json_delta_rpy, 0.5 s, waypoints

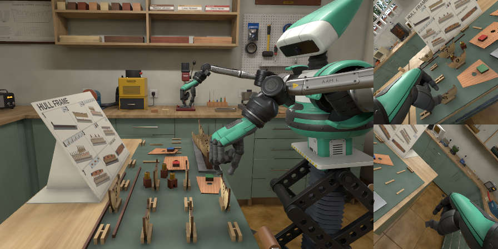R 546 -438 173, 0 0 -100, 96 28 0, 5, tips 15 33 124, 16 61 125, 6 43 74, -10 40 66, -22 39 60. L 394 371 105, 1 -1 -100, -100 -8 0, 4, tips 15 -33 124, 15 -61 126, 6 -44 74, -10 -40 66, -21 -39 59. Base. Camera 442 970 335, 8 -98 -19, -100 -8 1

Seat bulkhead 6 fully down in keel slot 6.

{"right": {"position": {"x": 0.1, "y": -0.2, "z": 0.0}, "thumb": {"thumb_x": 0.3, "thumb_y": -0.7, "thumb_z": 0.0}, "index": {"index_x": -0.5, "index_y": -0.4, "index_z": -0.6}, "middle": {"middle_x": 0.0, "middle_y": 0.0, "middle_z": 0.1}, "ring": {"ring_x": 0.0, "ring_y": 0.1, "ring_z": -0.5}, "little": {"little_x": 0.2, "little_y": 0.0, "little_z": 0.0}}, "left": {"position": {"x": -2.1, "y": 15.2, "z": -10.0}, "rotation": {"roll": 0.5, "pitch": 0.1, "yaw": 3.0}, "thumb": {"thumb_x": 0.1, "thumb_y": -0.3, "thumb_z": 0.0}, "index": {"index_x": -0.1, "index_y": 0.0, "index_z": 0.0}, "middle": {"middle_x": -0.1, "middle_y": -0.1, "middle_z": -0.5}, "ring": {"ring_x": 0.0, "ring_y": 0.0, "ring_z": 0.1}, "little": {"little_x": 0.1, "little_y": -0.2, "little_z": 0.3}}, "base": {"forward": 0.1, "left": 0.2, "turn_left": 0.0}}
